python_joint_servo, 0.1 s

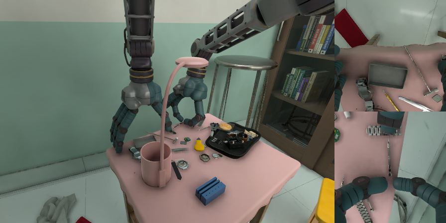R joints 18 103 40 18 -53 64 -24, 874 -190 3, -2 21 -98, 93 37 6, 9, tips 0 -20 207, 37 164 207, 0 17 211, -37 165 206. L joints -14 91 -21 54 0 39 112, 814 26 28, 2 2 -100, 15 -99 -2, 202, tips 0 120 231, 37 -117 235, 0 -117 234, -37 -117 235. Torso joints 68. Camera 225 159 444, 82 -33 -46, -37 -93 1
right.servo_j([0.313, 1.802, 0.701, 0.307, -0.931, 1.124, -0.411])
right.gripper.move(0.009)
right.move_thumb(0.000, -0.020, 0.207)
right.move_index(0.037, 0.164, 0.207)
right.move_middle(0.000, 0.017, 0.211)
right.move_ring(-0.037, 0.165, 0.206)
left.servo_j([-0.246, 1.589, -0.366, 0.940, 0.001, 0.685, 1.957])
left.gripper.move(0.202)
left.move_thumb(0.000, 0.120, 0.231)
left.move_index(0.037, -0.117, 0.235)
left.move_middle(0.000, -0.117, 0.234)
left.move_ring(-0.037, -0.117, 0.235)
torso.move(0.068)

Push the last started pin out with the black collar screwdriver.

right.servo_j([0.296, 1.827, 0.709, 0.248, -0.925, 1.136, -0.439])
right.gripper.move(0.010)
right.move_thumb(0.000, -0.021, 0.209)
left.servo_j([-0.289, 1.689, -0.449, 0.812, -0.025, 0.805, 2.055])
left.gripper.move(0.193)
left.move_thumb(0.000, 0.106, 0.236)
left.move_index(0.037, -0.117, 0.234)
left.move_middle(0.000, -0.116, 0.234)
left.move_ring(-0.037, -0.116, 0.234)
torso.move(0.067)
